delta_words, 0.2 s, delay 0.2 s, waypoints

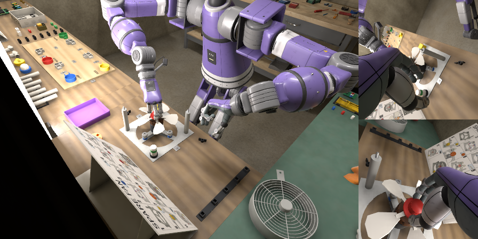R -67 612 669, 1 100 1, 29 0 -96, 32, tips 14 23 124, 24 70 125, 7 70 125, -10 41 66. L 125 534 518, -37 91 -18, 44 0 -90, 39, tips 15 -20 124, 24 -74 125, 6 -74 125, -10 -40 66. Base. Camera 727, 3 70 72, 100 -4 0

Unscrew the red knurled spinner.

R up 1 near 1 cw 44 open 1t500500500i500501500r500500500 L right 0 open 1t500500500i500501500r500500500 B500500500
